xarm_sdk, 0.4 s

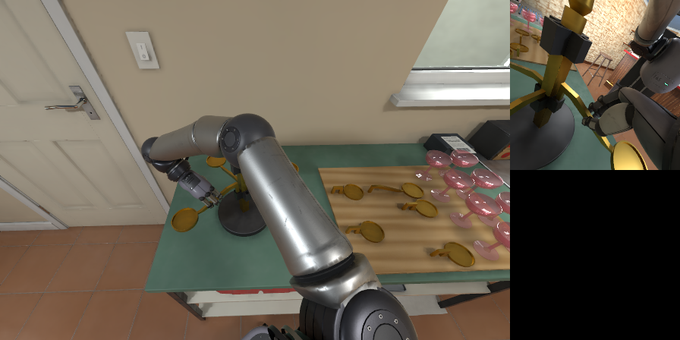R 460 -168 160, -11 -36 -93, -98 -10 15, 2, tips 14 31 104, 20 46 106, 4 44 105, -11 41 103. Base. Head -37 46. Camera 116 -49 635, 56 -41 -72, -60 -80 0
arm.set_servo_cartesian([460.4, -168.0, 160.3, 170.6, -20.2, -81.1])
arm.set_gripper_position(22)
arm.move_thumb(14.2, 30.5, 104.0)
arm.move_index(19.8, 46.0, 105.6)
arm.move_middle(3.8, 44.3, 104.7)
arm.move_ring(-11.2, 41.3, 102.5)
base.move(0.0, 0.0, 0.0)
head.move(-36.7, 46.0)

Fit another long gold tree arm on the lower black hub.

arm.set_servo_cartesian([461.9, -166.0, 159.4, 171.8, -19.7, -81.5])
arm.set_gripper_position(0)
arm.move_thumb(13.2, 57.5, 90.1)
arm.move_index(16.0, 28.4, 97.3)
arm.move_middle(4.0, 39.2, 101.9)
arm.move_ring(-9.5, 34.7, 99.3)
base.move(0.1, 0.1, 0.0)
